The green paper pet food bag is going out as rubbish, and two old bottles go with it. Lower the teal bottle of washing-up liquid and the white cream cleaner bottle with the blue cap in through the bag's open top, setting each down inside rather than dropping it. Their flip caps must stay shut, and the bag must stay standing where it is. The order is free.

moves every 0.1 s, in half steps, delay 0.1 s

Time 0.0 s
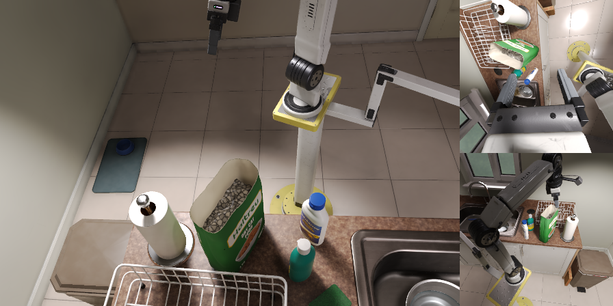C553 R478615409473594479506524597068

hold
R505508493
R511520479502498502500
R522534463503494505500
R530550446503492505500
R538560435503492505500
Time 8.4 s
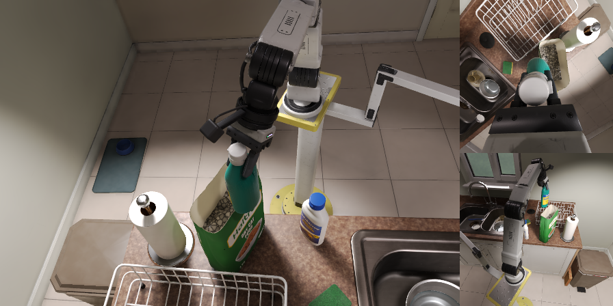C553 R484630340468588466421495561025

R459512520502492502500
R478508511
R491502505
R500496502
hold
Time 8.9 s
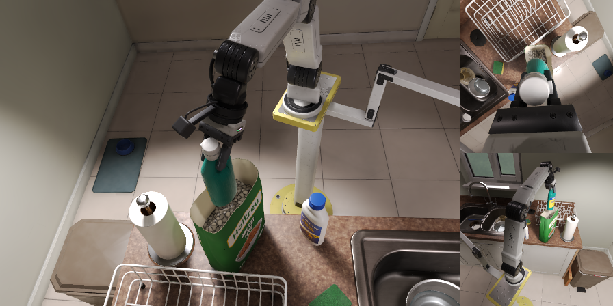C553 R476634344468589466418493558026

hold
hold
hold
hold
hold
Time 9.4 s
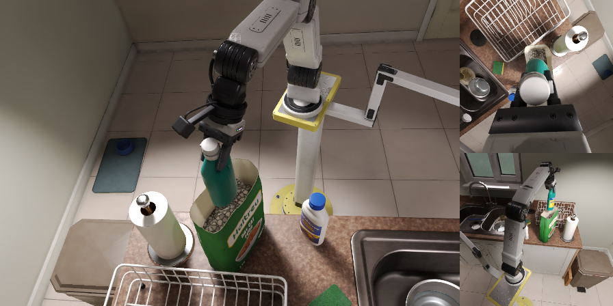C553 R476633344468588465419493558025

hold
hold
R500512502
R498534502
R494558501500498500500
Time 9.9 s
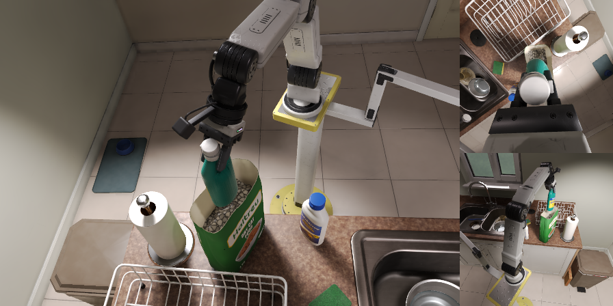C553 R476635344468588465418493558025

R492576501500498498500
R492586501501498496500
R492590501
R492588501
R494586501500498498500
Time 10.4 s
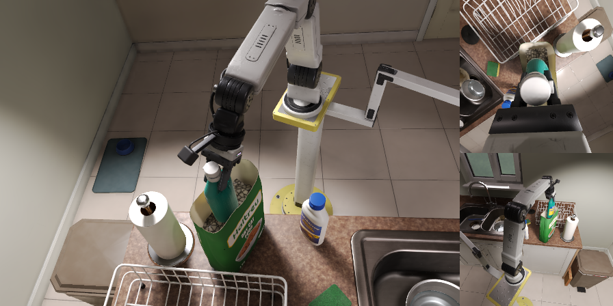C553 R474656344470589465418495556025

R496588499
R494588499
R496588497500498498500
R496586497
R498584498498498500500
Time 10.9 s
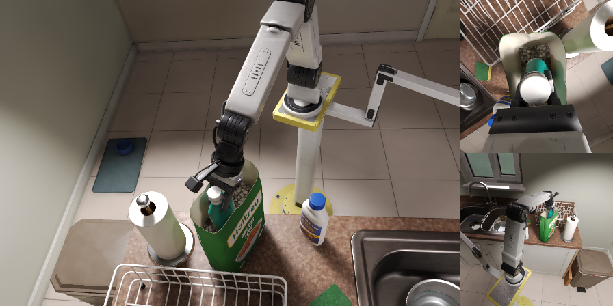C553 R472679344472589464417496555025

R500586498498498500500
R500584498498498500500
R500582498498498500500
R500574498496500499500
R500564498
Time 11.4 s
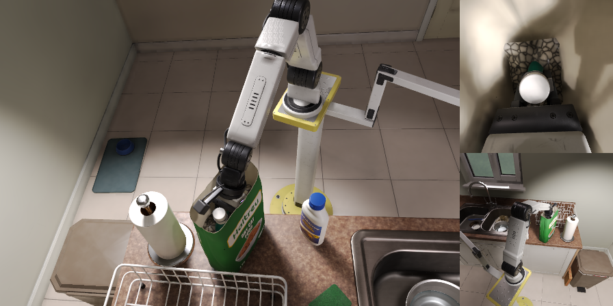C553 R472702344473588461416498554025

R500548498498500498500
R500532498
R500522498
R500518498
R500508498
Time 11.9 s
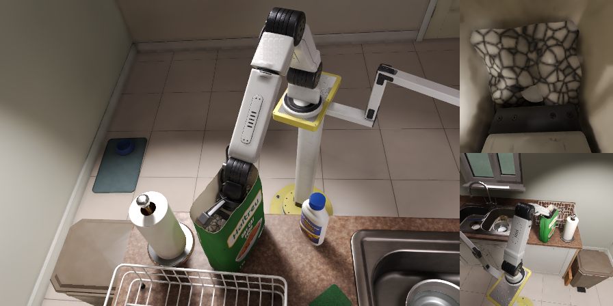C553 R472713343474588460416499554025

hold
hold
hold
R500502502500500500527
hold
hold
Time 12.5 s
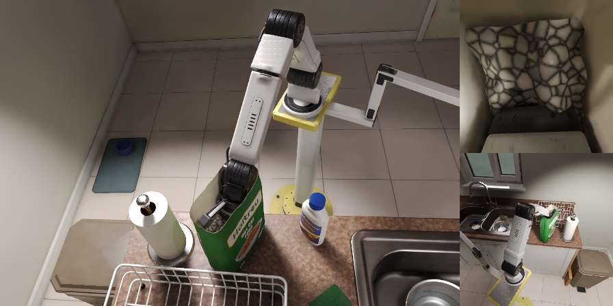C553 R472714343474588460416499554049

hold
hold
R500502500
hold
hold
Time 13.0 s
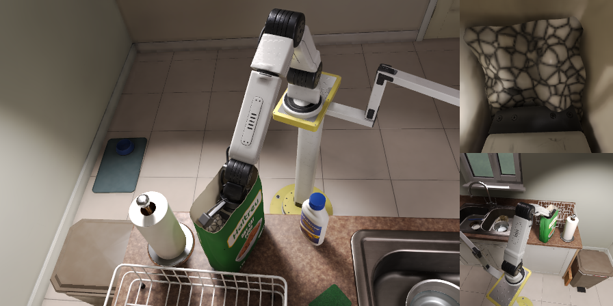C553 R472714343474588460416499554052

hold
hold
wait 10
R505488507505502497500
R512470516509502493500
R515452522511502492500
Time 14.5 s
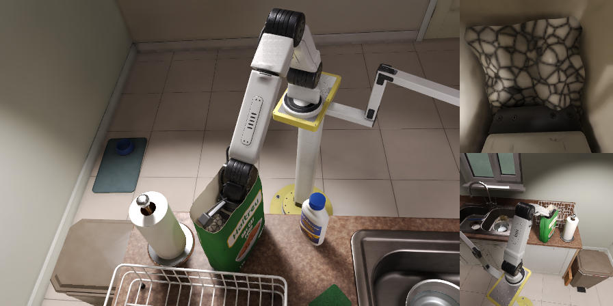C553 R473712344475589462416499555052

R514442524511504492500
R512422516
R507406509502502498500
R503398505500502498500
R500394502500504500500
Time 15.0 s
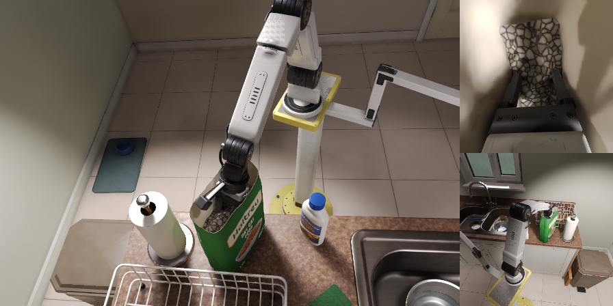C553 R476692349478592468418500557052

R500392500500506498500
R506396503501510496500
R515418506501520494500
R525440508502530490500
R531464507502536488500
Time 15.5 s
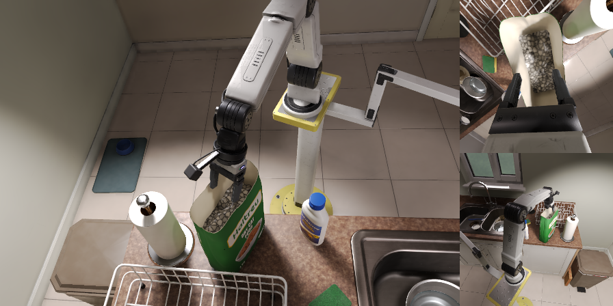C553 R478666350478593471425503566052

R538480504504536488500
R540492504503536490500
R542498504503536490500
R542500502503536490500
R542502502503536490500
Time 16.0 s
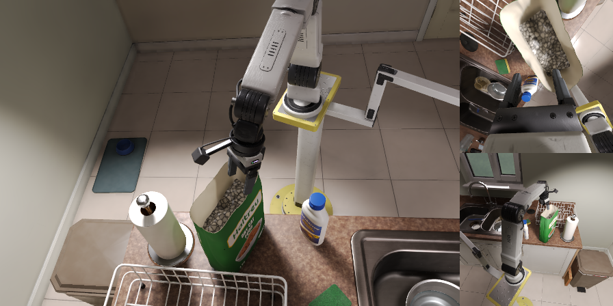C553 R488662351479596481452507587052

R542506502503538492500
R542508502503538492500
R544510503503536492500
R542512504503536494500
R540516504503538496500
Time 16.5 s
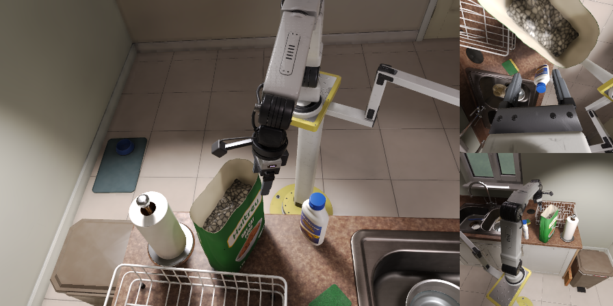C553 R500664352481598491484506599052

R540520504503538496500
R540524506503538496500
R538528506505538497500
R536530505505538497500
R535530507503538496500
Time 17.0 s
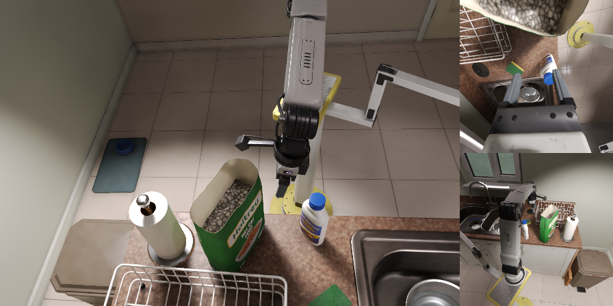C553 R510670353483598500519503598052

R537530508502536498500
R535532507502536500500
R535534507504538501500
R535534507504538501500
R536534505504538501500
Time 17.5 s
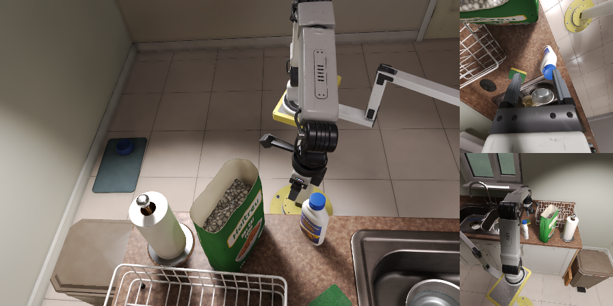C553 R520679355485598508552501586052

R535536507504538503500
R535538507504536503500
R533536507504534503500
R525530506504528503500
R517524505502520502500
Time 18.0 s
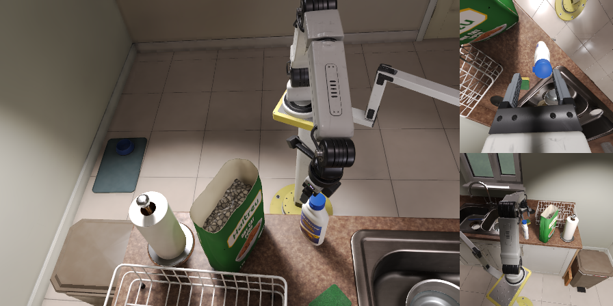C553 R529688357487598517577500564052

R510514502500512502500
hold
hold
R500500500
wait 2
R502512498495500495500
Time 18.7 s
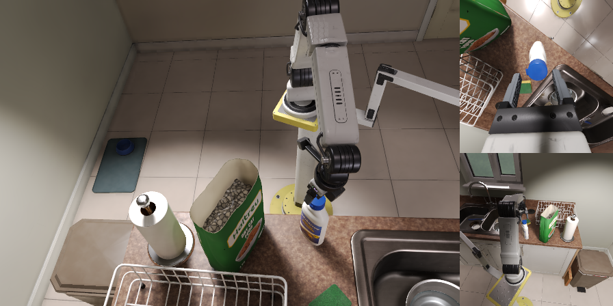C553 R531691357487597518581500558052

R502524498487500490500
R503532496480500487500
R503536496476500484500
R503536496482500487500
R502530498489500490500
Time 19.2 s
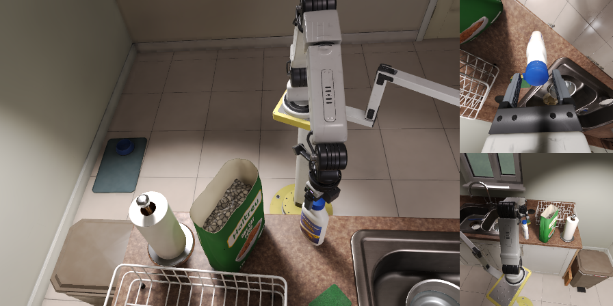C553 R532699357498600502581501558052

R500520498
R500510500
R500504500
hold
R500500500500500500460
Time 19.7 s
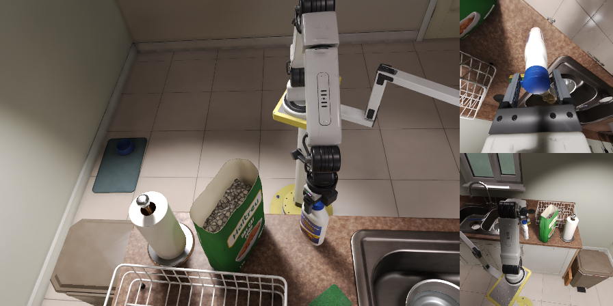C553 R532702356500600500581500558052

R500500500498500500460
R500500500500500500460
R500500500500500500490
R500500500500500500490
R500500500500500500490
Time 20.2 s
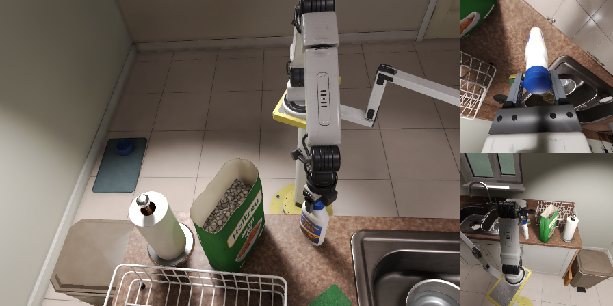C553 R532702356500600500581500558043

hold
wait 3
R500484500
R500464500
R498432498498494502500
R496408499498488502500
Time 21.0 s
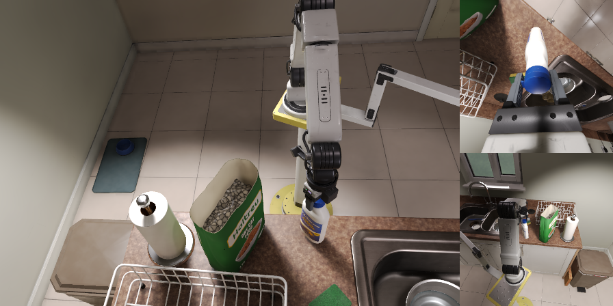C553 R531696357500600500580500559043

R490396498498478502500
R486400498500468502500
R486408498500464502500
R486414498498462502500
R484420498497462504500
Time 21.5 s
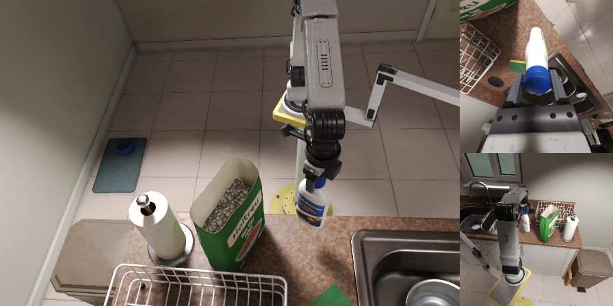C553 R528671356498600500561501579043

R484424498499462504500
R484426498500464502500
R484428498500464502500
R484428498500464502500
R484430498502462502500
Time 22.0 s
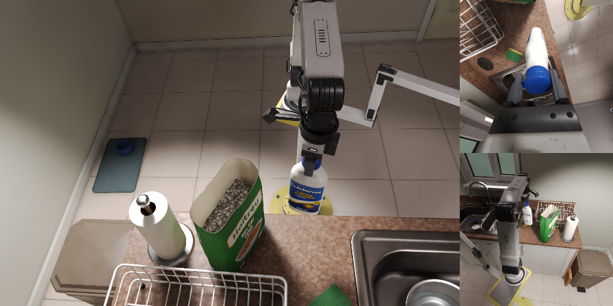C553 R524652356496600499530502595043

R482430499502462502500
R480432499501462504500
R480432499501464504500
R480434499502464502500
R480436501500462502500
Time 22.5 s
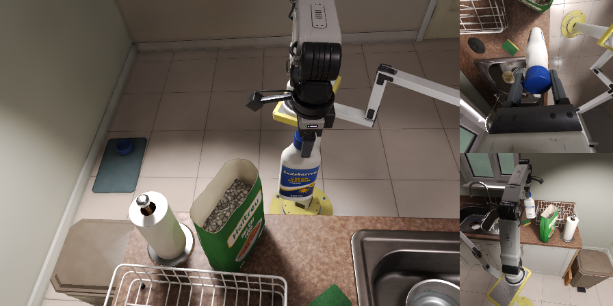C553 R519634355494600499496500600043

R477440505500462502500
R475446506500464502500
R471452508499464504500
R466460511497462506500
R461468514497462506500
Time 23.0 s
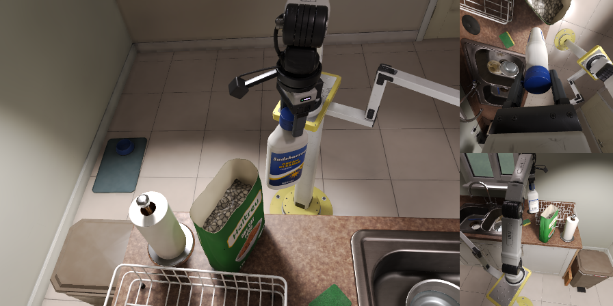C553 R511621357492600496462500592043

R455474515499464506500
R451480515501464506500
R447488514501462506500
R446492512503462507500
R446500508505466505500
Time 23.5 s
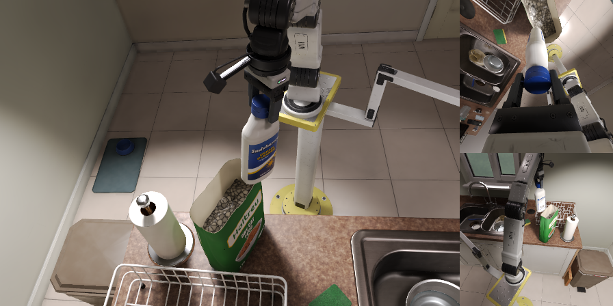C553 R498617361489599494433497574043

R449508502508470503500
R461510502506476503500
R473508502504482501500
R486504500502490500500
R492502499
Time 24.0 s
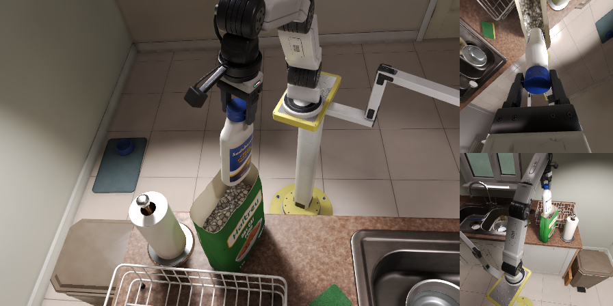C553 R489620361488599496420493559043

hold
hold
hold
R500514502502500500500
R498534502
R494558501502500498500
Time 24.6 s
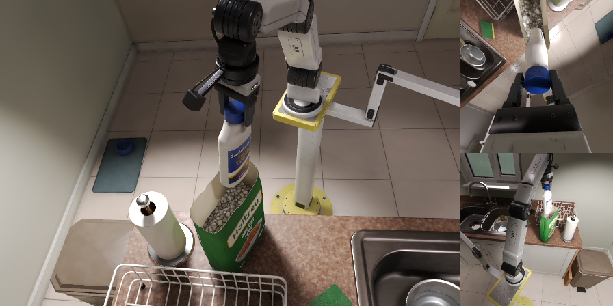C553 R488623361488599497420492559043

R494572499501498496500
R494580499
R492580501502500498500
R492580501502502498500
R492580501503502496500
